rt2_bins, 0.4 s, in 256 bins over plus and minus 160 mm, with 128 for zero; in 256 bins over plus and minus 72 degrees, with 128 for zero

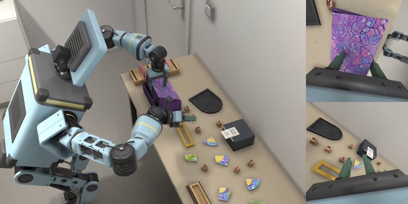R 649 -296 144, 89 -1 -46, 35 -64 68, 34. L 593 7 113, -4 -1 -100, -100 -1 4, 70. Base. Camera 137 -1341 1455, 21 67 -72, 94 -34 -4

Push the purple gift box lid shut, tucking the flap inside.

0 176 68 118 79 133 151 177 125 128 121 128 114 128 95 128 128 128
